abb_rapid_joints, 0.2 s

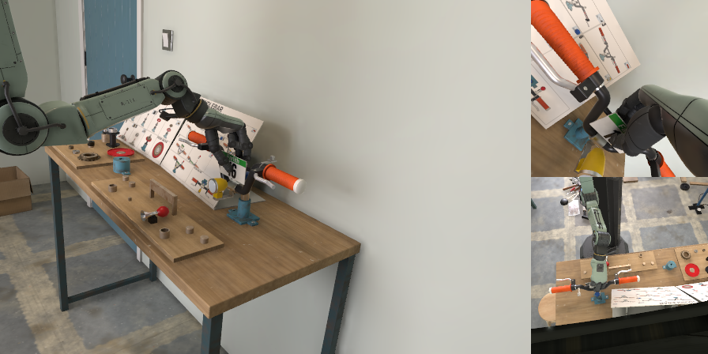R joints -40 2 105 -25 -60 5, 549 286 170, 35 -19 -92, 82 53 20, 18, tips 18 38 148, 31 75 150, 8 77 150, -13 52 67. Torso joints 793. Base. Camera 450 -727 498, 17 93 -33, 98 -15 11
MoveAbsJ [-39.9,1.6,104.6,-25.2,-59.7,5.2], vmax, fine, tool0;
g_MoveTo 18.4;
Set_thumb [18.0,38.0,148.1];
Set_index [30.7,74.6,149.5];
Set_middle [7.7,76.5,149.6];
Set_ring [-13.4,52.2,67.3];
Set_torso [793.5];
Set_base [0.0,0.0,0.0];

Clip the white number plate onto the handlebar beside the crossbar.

MoveAbsJ [-39.7,1.6,104.5,-25.0,-59.3,5.1], vmax, fine, tool0;
g_MoveTo 3.2;
Set_thumb [22.5,69.3,136.4];
Set_index [28.6,60.8,144.8];
Set_middle [7.2,60.2,143.1];
Set_ring [-13.4,52.3,67.3];
